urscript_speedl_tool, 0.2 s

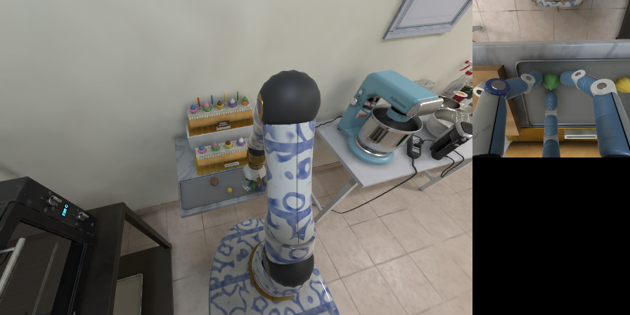R 75 699 408, 1 100 -1, -96 1 27, 29, tips 0 -23 147, 20 12 147, -19 11 146. Base. Head -14 51. Camera 724, 0 78 63, 100 0 0

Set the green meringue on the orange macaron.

speedl(in_tool([0.001, 0.000, 0.027, 0.00, 0.00, 0.00]), a=5)
rq_move(203)
set_thumb([0.000, 0.000, 0.000])
set_index([0.000, 0.000, 0.000])
set_middle([0.000, 0.000, 0.000])
set_base([0.000, 0.000, 0.00])
set_head([0.00, 0.00])
